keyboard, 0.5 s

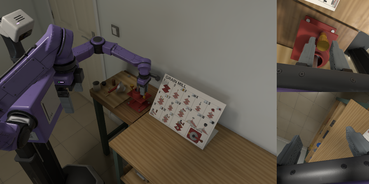R -216 484 525, 0 100 0, 7 0 100, 94. L 33 925 1068, 0 100 0, -50 0 -86, 33. Base. Camera 1085, 0 66 75, 100 1 0

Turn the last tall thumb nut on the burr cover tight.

L> a1 q58
